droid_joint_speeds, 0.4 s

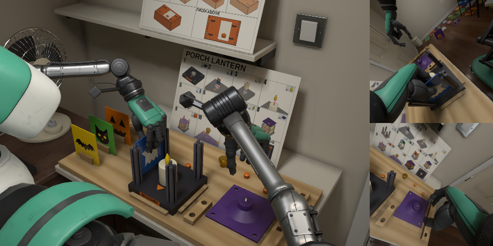R joints 90 65 -68 123 -116 86 -122, 494 -211 1045, 0 0 -100, 100 -6 0, 40, tips 15 19 124, 24 74 126, 7 74 125, -10 40 66, -21 40 59. L joints 99 43 -91 92 122 -66 -55, 492 67 979, 0 -3 -100, 12 99 -3, 0, tips 15 -37 124, 21 -52 126, 4 -51 125, -13 -49 121, -27 -49 109. Torso joints 242. Base. Camera -119 -508 1556, 69 51 -52, 59 -81 0

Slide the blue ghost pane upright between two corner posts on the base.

[0.00, 0.00, 0.00, 0.00, 0.00, 0.00, 0.00, 0.58, 0.000, 0.000, 0.000, 0.000, 0.000, 0.000, 0.000, 0.000, 0.000, 0.000, 0.000, 0.000, 0.000, 0.000, 0.000, -0.08, 0.00, -0.01, -0.01, -0.04, 0.05, -0.04, 1.00, -0.003, 0.001, 0.001, 0.000, 0.000, 0.000, 0.000, 0.000, 0.000, 0.000, 0.000, 0.000, 0.000, 0.000, 0.000, 0.000, 0.000, 0.000, 0.000]
